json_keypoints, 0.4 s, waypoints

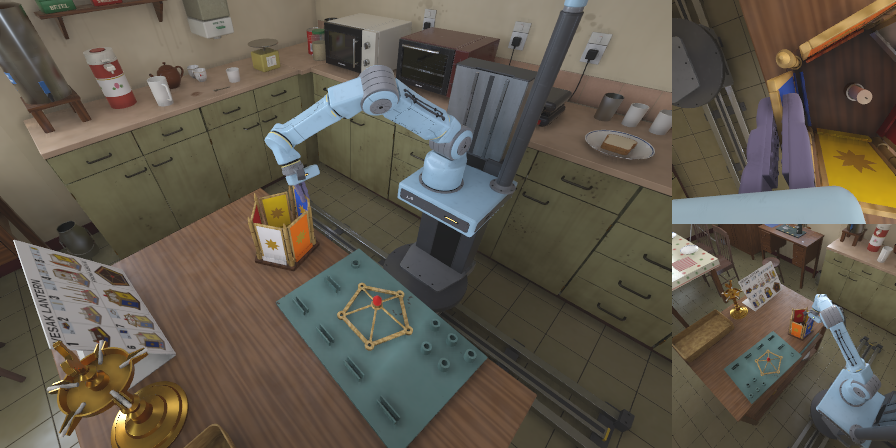R 562 -204 193, 5 50 -86, 99 -11 0, 4. Base. Camera 1033 474 843, -48 -54 -69, -73 69 -3
{"arm": {"points": [555.7, -264.0, 297.2, 550.2, -202.6, 193.5, 574.1, -205.2, 193.5]}, "base": [0.0, 0.0, 0.000]}

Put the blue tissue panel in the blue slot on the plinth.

{"arm": {"points": [563.9, -265.2, 291.4, 559.8, -203.8, 187.8, 580.9, -206.1, 187.7]}, "base": [0.0, -0.2, 0.000]}
